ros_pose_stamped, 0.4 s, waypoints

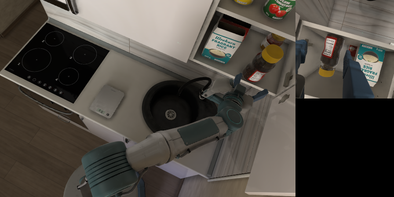R 611 -315 722, 94 -8 -33, 9 100 1, 90. Camera 84 -126 1414, 38 12 -92, 43 -90 6
pose: {position: {x: 0.6106, y: -0.3146, z: 0.7224}, orientation: {x: 0.037, y: 0.814, z: -0.021, w: 0.579}}
gripper: {position: 0.0900}

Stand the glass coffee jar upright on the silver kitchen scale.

pose: {position: {x: 0.6195, y: -0.3149, z: 0.7244}, orientation: {x: 0.036, y: 0.811, z: -0.023, w: 0.583}}
